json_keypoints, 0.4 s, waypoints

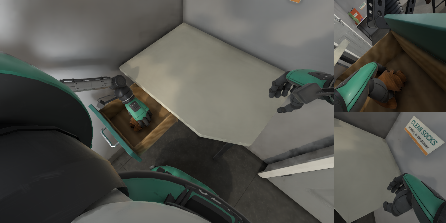R 451 -99 899, 1 1 -100, 86 51 1, 33, tips 15 23 124, 21 71 125, 4 71 125, -13 72 122, -28 73 110. L 289 329 628, -1 -1 -100, 29 96 -1, 20, tips 15 -28 124, 21 -63 125, 4 -64 125, -12 -58 122, -27 -60 109. Base. Camera 121 36 1261, 38 29 -88, 50 -87 -7
{"right": {"points": [450.0, -100.3, 1018.8, 428.0, -113.0, 898.5, 474.1, -86.0, 899.1], "thumb": [14.7, 22.7, 124.2], "index": [21.1, 71.1, 125.3], "middle": [4.3, 71.2, 125.3], "ring": [-12.6, 71.7, 121.7], "little": [-27.8, 73.2, 109.7]}, "left": {"points": [289.5, 330.5, 748.1, 294.4, 348.7, 627.9, 282.8, 310.1, 628.3], "thumb": [15.1, -28.2, 124.2], "index": [21.3, -62.8, 125.1], "middle": [4.5, -64.2, 125.3], "ring": [-12.4, -58.3, 121.8], "little": [-27.5, -59.9, 109.4]}, "base": [0.0, 0.0, 0.000]}

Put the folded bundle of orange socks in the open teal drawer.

{"right": {"points": [450.0, -100.2, 1018.8, 428.1, -112.9, 898.5, 474.1, -85.9, 899.1], "thumb": [14.8, 22.5, 124.3], "middle": [4.4, 70.9, 125.3], "ring": [-12.5, 71.0, 121.7], "little": [-27.8, 73.4, 109.7]}, "left": {"points": [289.6, 330.6, 747.6, 300.3, 368.5, 627.2, 277.0, 290.6, 628.1], "thumb": [15.1, -6.6, 124.3], "index": [21.4, -86.2, 125.2], "middle": [4.0, -83.8, 125.3], "ring": [-12.5, -85.1, 121.9], "little": [-27.7, -85.6, 109.7]}, "base": [0.2, -0.1, 0.000]}
